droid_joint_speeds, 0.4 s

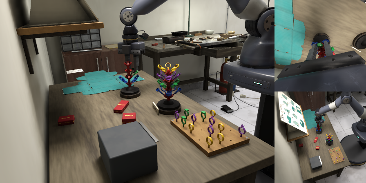R joints 29 52 68 1 60 -61, 538 -257 907, 1 2 -100, -52 86 1, 27. Torso joints 521. Base. Camera 918 552 1151, -41 -84 -36, -89 46 -6

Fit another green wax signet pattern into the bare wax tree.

[0.00, -0.26, 0.17, 0.01, 0.02, -0.22, 0.75, 0.000, 0.000, 0.000, 0.000]
